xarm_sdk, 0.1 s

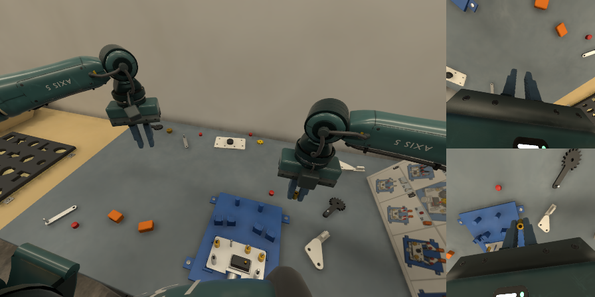R 418 -66 113, 0 -1 -100, 1 -100 1, 13. L 430 348 169, -1 0 -100, -48 88 0, 18. Base. Head 17 40. Camera 111 25 485, 73 22 -64, 29 -96 0
right.set_servo_cartesian([417.8, -66.2, 113.0, 179.7, -0.1, 0.6])
right.set_gripper_position(98)
left.set_servo_cartesian([430.3, 347.9, 169.3, 179.9, -0.6, -151.4])
left.set_gripper_position(136)
base.move(0.0, 0.0, 0.0)
head.move(17.0, 40.2)

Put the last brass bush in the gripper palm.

right.set_servo_cartesian([375.1, -21.9, 113.0, 180.0, 0.5, 0.6])
right.set_gripper_position(0)
left.set_servo_cartesian([430.0, 348.0, 169.4, 179.9, -0.6, -151.4])
base.move(-0.1, 0.3, 0.0)
head.move(16.8, 40.2)
